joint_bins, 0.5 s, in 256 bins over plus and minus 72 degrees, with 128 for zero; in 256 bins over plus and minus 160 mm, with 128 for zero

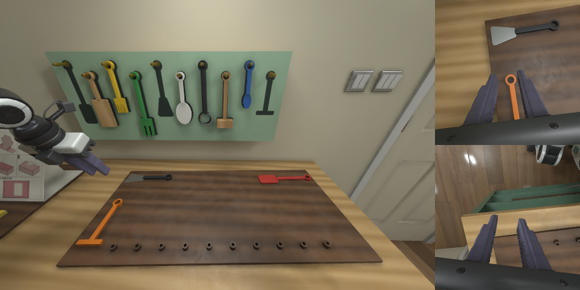R joints 105 74 -82 121 -75 107 49, 350 -330 180, 0 0 -100, -1 100 0, 34. L joints 97 97 -76 116 84 -88 34, 410 501 185, 42 11 -90, 27 -96 1, 34. Torso joints 312. Base. Head 16 29. Camera 157 25 488, 84 24 -48, 27 -96 0

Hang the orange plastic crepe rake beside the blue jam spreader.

128 128 128 128 128 128 128 68 116 121 121 120 138 116 129 67 128 128 128 128 128 128
